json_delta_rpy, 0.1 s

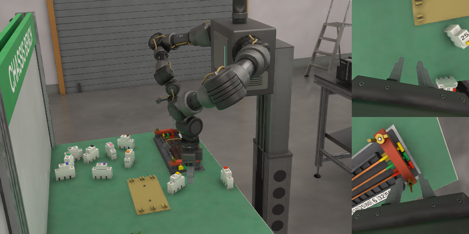R 295 -316 71, 0 0 -100, -23 -97 0, 38. L 351 381 142, 0 0 -100, -30 -95 0, 31. Base. Camera 601 1718 895, -14 -92 -35, -99 17 -4

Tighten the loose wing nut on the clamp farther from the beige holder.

{"right": {"position": {"x": 3.9, "y": -7.4, "z": 0.1}, "rotation": {"roll": 0.0, "pitch": 0.0, "yaw": 2.9}}}
